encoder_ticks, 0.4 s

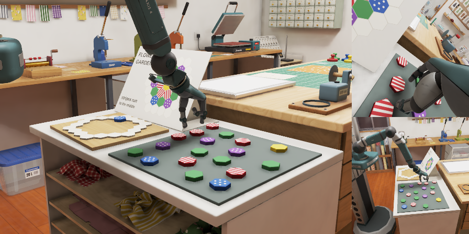R joints -13 62 95 -17 3, 652 151 60, 3 4 -100, 98 18 4, 33, tips 15 13 124, 15 79 125, 6 44 74. Torso joints 748. Base. Camera 137 -961 399, 36 90 -25, 92 -38 -1
1904,2756,3131,1860,2084,33,15,13,124,15,79,125,6,44,74,748,0,0,2048

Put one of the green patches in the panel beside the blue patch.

1956,2851,2901,1997,2093,33,15,13,124,15,80,125,6,44,74,748,0,0,2048
